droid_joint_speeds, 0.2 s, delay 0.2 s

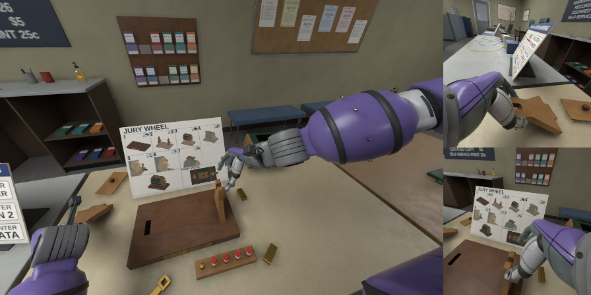R joints -31 127 37 126 -138 26 -67, 487 -113 1003, 0 50 -87, 100 1 1, 47, tips 15 4 125, 15 89 125, 6 43 74, -10 40 66. L joints 28 14 1 113 -26 -83 103, 513 360 876, 64 2 -76, 2 -100 0, 28, tips 15 -15 124, 15 -73 125, 6 -44 65, -10 -42 57. Torso joints 446. Base. Head -15 35. Camera 165 -22 1348, 79 -21 -57, -25 -97 0

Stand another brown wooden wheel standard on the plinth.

[0.01, 0.00, 0.00, 0.01, 0.00, 0.01, 0.00, 0.51, 0.000, 0.000, 0.000, 0.000, 0.000, 0.000, 0.000, 0.000, 0.000, 0.000, 0.000, 0.000, 0.69, 0.00, -0.08, -0.40, 0.06, -0.19, -0.22, 0.87, 0.000, 0.000, 0.000, 0.000, 0.000, 0.000, 0.000, 0.000, 0.000, 0.000, 0.000, 0.000, -0.001, 0.000, 0.000, 0.00, 0.00, 0.00]
